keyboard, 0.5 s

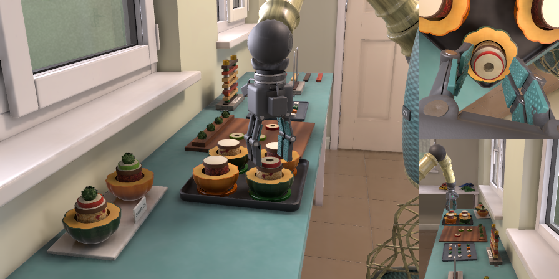R 116 331 880, 0 100 0, 96 0 28, 56. Camera 431, -1 32 95, 100 4 0

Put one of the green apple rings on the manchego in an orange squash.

> d3 r14 w88 q5
